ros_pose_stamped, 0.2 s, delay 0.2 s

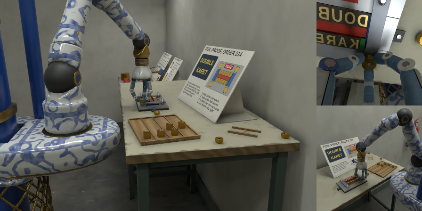R 337 315 50, -1 0 -100, -33 -94 0, 20, tips 0 -17 146, 14 9 146, -17 9 146. Base. Camera 236 -938 359, 13 96 -26, 99 -14 -2
pose: {position: {x: 0.3373, y: 0.3145, z: 0.0499}, orientation: {x: -0.985, y: 0.170, z: 0.003, w: 0.000}}
gripper: {position: 0.0196}
thumb: {thumb_x: 0.0000, thumb_y: -0.0174, thumb_z: 0.1459}
index: {index_x: 0.0142, index_y: 0.0090, index_z: 0.1463}
middle: {middle_x: -0.0169, middle_y: 0.0090, middle_z: 0.1464}
base: {forward: 0.0000, left: 0.0000, turn_left: 0.000}

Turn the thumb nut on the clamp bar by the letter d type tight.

pose: {position: {x: 0.3359, y: 0.3145, z: 0.0501}, orientation: {x: -0.994, y: 0.107, z: 0.002, w: 0.000}}
gripper: {position: 0.0249}
thumb: {thumb_x: 0.0000, thumb_y: -0.0206, thumb_z: 0.1461}
index: {index_x: 0.0167, index_y: 0.0104, index_z: 0.1467}
middle: {middle_x: -0.0198, middle_y: 0.0101, middle_z: 0.1467}
base: {forward: -0.0001, left: 0.0001, turn_left: 0.000}
